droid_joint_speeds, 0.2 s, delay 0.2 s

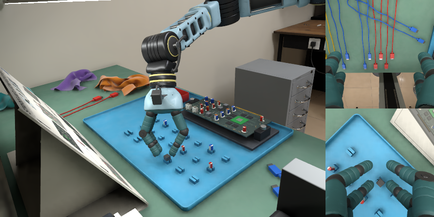R joints 79 46 -88 68 -82 59 -119, 631 -260 54, 28 31 -91, 73 -68 -1, 19, tips 19 -18 131, 19 18 131, -19 18 131, -19 -18 131. L joints 96 27 -72 87 -85 111 -29, 489 103 267, 0 0 -100, 0 -100 0, 112, tips 19 66 131, 19 -66 131, -19 -66 131, -19 66 131. Torso joints 655. Base. Camera 890 140 381, -50 -75 -43, -81 58 -9

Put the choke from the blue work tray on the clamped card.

[-0.02, 0.00, 0.00, -0.01, 0.00, -0.03, -0.01, 0.83, 0.000, 0.000, 0.000, 0.000, 0.000, 0.000, 0.000, 0.000, 0.000, 0.000, 0.000, 0.000, 0.00, 0.00, 0.00, 0.00, 0.00, 0.00, 0.00, 0.00, 0.000, 0.000, 0.000, 0.000, 0.000, 0.000, 0.000, 0.000, 0.000, 0.000, 0.000, 0.000, 0.000, 0.000, 0.000, 0.00]
